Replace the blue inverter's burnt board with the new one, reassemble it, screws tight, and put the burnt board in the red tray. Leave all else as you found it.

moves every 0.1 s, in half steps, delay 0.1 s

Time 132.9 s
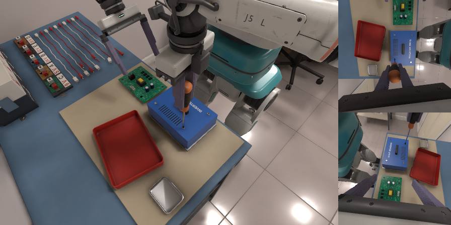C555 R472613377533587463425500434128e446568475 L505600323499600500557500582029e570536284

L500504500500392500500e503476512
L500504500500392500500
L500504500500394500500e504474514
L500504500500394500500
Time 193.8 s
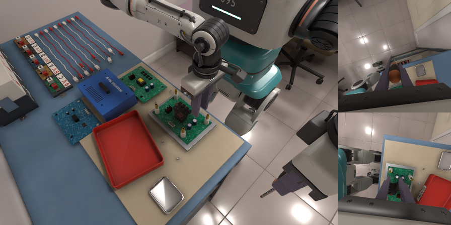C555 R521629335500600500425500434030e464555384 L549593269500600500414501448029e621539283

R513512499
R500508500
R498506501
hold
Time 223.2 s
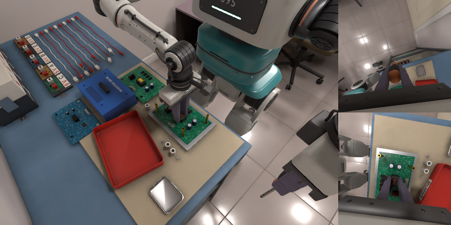C555 R504645341500600500425500434025e453565395 L549593269500600500414501448029e621539283

R500454500
R501440502e499462507
R500434500
R497436497
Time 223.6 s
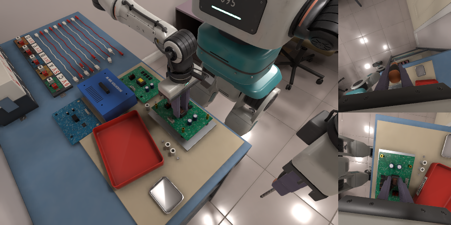C555 R504636341500600500425500434025e453559396 L549593269500600501414501448029e621539283

R474452485500504500500
R449470472500508500500
R431488462500512500500
R424502457500512500500
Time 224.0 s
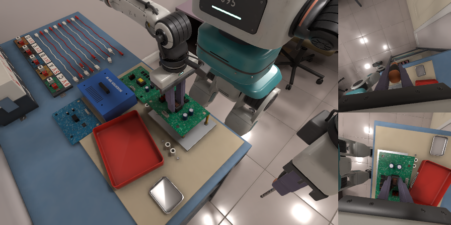C555 R498625338500600500423500436025e453555398 L549593269500600500414501448029e621539283

R420510456500512500500e498508501
R419514454498512501500e501506497
R419516454498512501500
R422520455499512503500
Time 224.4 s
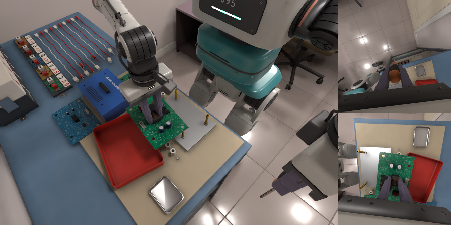C555 R482626330501600501418501443025e452557398 L549593269500600500414501448029e621539283

R424524457499512503500
R425528458499510503500
R437532464498508501500
R456534473498508501500
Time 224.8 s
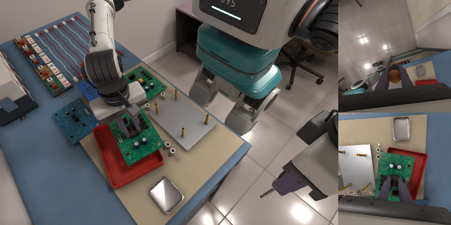C555 R463632319501600501413501451025e455562393 L549593269500600500414501448029e621539283

R477526486
R493518494
R499510498
hold
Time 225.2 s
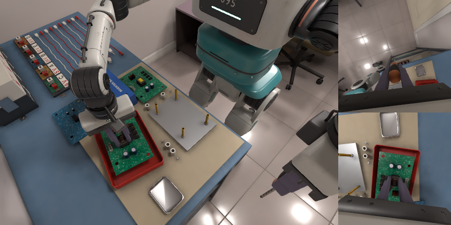C555 R456638315500600500411500454025e457566390 L549593269500600500414501448029e621539283

R501500502
hold
hold
hold
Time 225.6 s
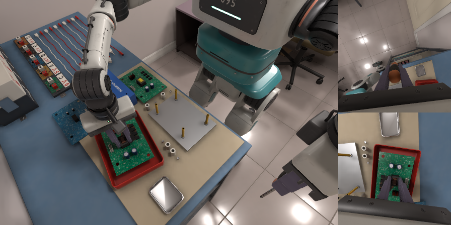C555 R457639316500600500411500454025e457566391 L549593269500600501414501448029e621539283

R499502498
R499510498e504496494
R502526499
R502536499
R500536500
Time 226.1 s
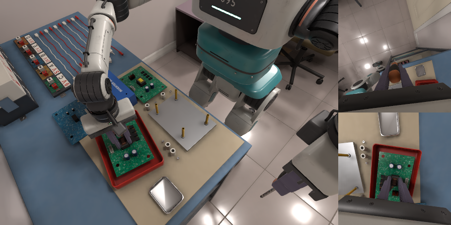C555 R456642315500600500411500454025e457567390 L549593269500600500414501448029e621539283

R500526500500500500517
R501514502
hold
R500500500
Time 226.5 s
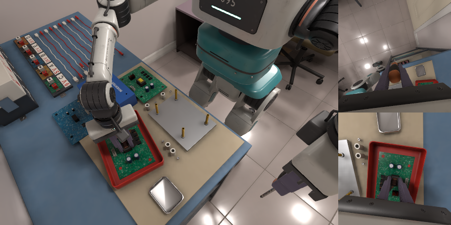C555 R457648315500600500411500454031e458570390 L549593269500600501414501448029e621539283

hold
hold
hold
R500490500
R500476500
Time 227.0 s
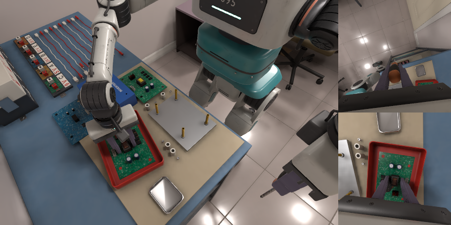C555 R457648315500600500411500454042e458570390 L549593269500600500414501448029e621539283

R500458500
R500446504
R504450533500496500500
R506460563500494500500
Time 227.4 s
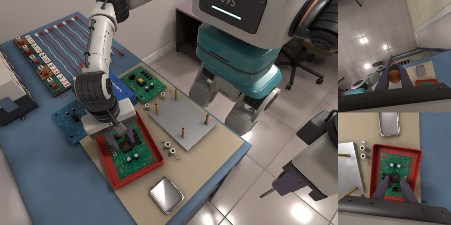C555 R457641315500600500411500454042e457566391 L549593269500600501414501448029e621539283

R507474586500492500500e449474574
R510484598502490499500e452476586
R512490604502490499500
R511494604502490499500
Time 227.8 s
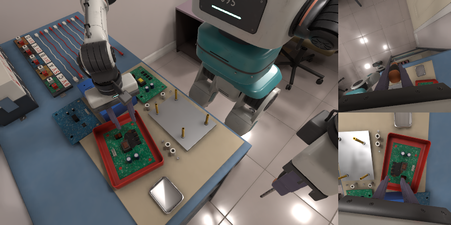C555 R458633333499600499414499449042e446561407 L549593269500600501414501448029e621539283

R511496604502490499500
R511500604503490497500
R511502604503490497500
R511504604502490499500e491498594
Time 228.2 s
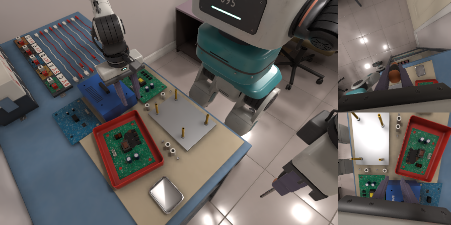C555 R461632356500600499418499442042e440560428 L549593269500600501414501448029e621539283

R511508604502490499500e498496595
R511514600502490499500e503506592
R510524583502492499500
R506530565504494498500
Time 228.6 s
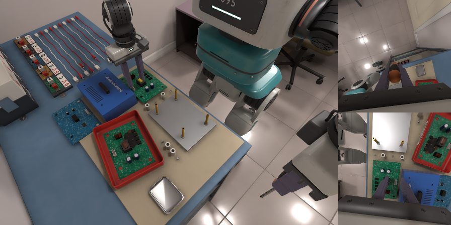C555 R463634378499600499423499436042e439560450 L549593269500600501414501448029e621539283

R503526538
R501516513502498499500
R501508502
R500504500
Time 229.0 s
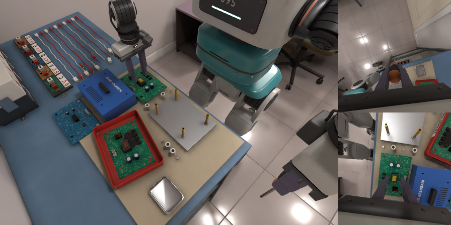C555 R464639387500600500425500434042e440563458 L549593269500600501414501448029e621539283

hold
R499502498
hold
R500500500
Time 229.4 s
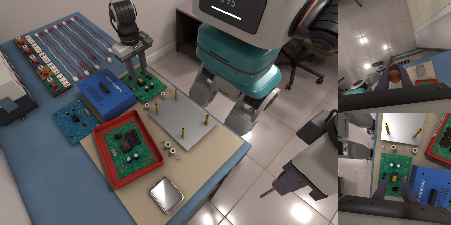C555 R464640387500600500425500434042e440563458 L549593269500600500414501448029e621539283

hold
hold
R501508502498500501500
R501516502
R501526502
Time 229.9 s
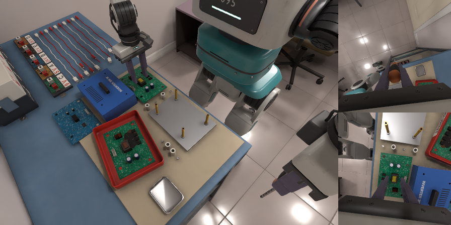C555 R464641387500600500425500434042e440564458 L549593269500600500414501448029e621539283

R500532500
R500522500
hold
hold
